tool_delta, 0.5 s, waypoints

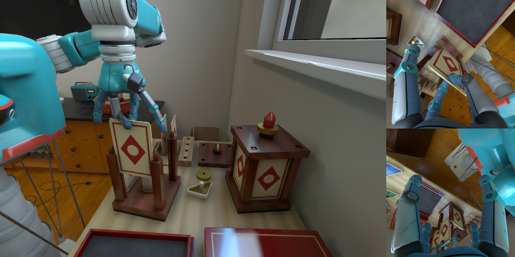R -376 85 254, 0 100 0, 25 0 97, 126, tips 0 -73 123, 72 0 123, 0 72 123, -72 0 123. L -134 163 358, 0 100 3, -21 3 -98, 0, tips 0 4 123, 75 0 122, 0 -6 123, -75 0 122. Base. Camera 427, 1 43 90, 100 -2 0

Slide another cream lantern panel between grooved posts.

R500500500 L500502569500500500500t500481486i500500500m500530474r500500500
